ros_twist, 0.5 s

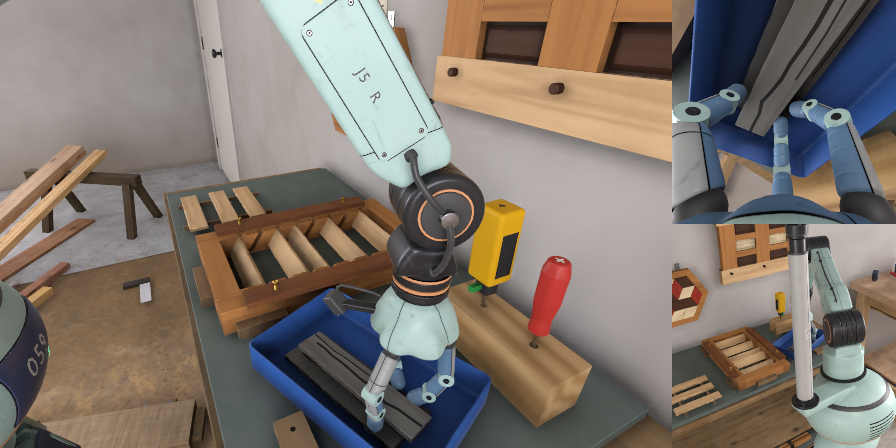R 482 -222 808, -5 -3 -100, 94 34 -6, 39, tips 0 -55 147, 13 8 146, -13 3 146. Base. Camera 268 -468 1207, 39 79 -47, 90 -44 0

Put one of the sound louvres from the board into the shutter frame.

twist: {linear: {x: 0.000, y: 0.002, z: 0.056}, angular: {x: 0.00, y: 0.00, z: 0.00}}
gripper: {position: 0.070}
thumb: {thumb_x: 0.000, thumb_y: 0.009, thumb_z: -0.002}
index: {index_x: 0.060, index_y: 0.034, index_z: 0.000}
middle: {middle_x: -0.062, middle_y: 0.044, middle_z: -0.001}
cmd_vel: {linear: {x: 0.000, y: 0.000}, angular: {z: 0.000}}
